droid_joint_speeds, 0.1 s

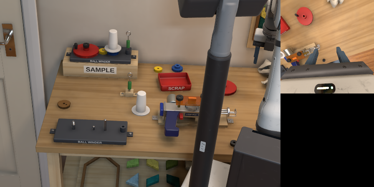R joints -12 13 104 -1 57 6, 546 100 258, 10 1 -99, 10 -99 0, 58. Torso joints 488. Camera -975 -23 1111, 76 30 -57, 39 -92 4

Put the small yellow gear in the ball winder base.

[-0.35, 0.29, -0.15, -0.05, -0.28, 0.22, 0.47, 0.000]
